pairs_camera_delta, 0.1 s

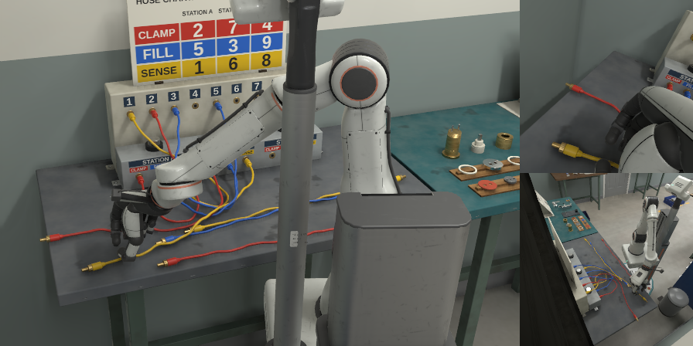R -315 176 1510, -32 88 35, -42 -46 78, 13, tips 24 42 154, 25 90 157, 9 62 106, -14 57 93, -30 55 85. Base. Camera 926, 2 -87 -49

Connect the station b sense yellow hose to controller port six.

position x=-21 y=+5 z=-15 rotation rx=-0.7 ry=-1.7 rz=-0.3 grip=-1 thumb thumb_x=+0 thumb_y=+1 thumb_z=+0 index index_x=+0 index_y=+0 index_z=+0 middle middle_x=+0 middle_y=-1 middle_z=-1 little little_x=+0 little_y=+0 little_z=+0 | base forward=+0 left=+0 turn_left=+0.0
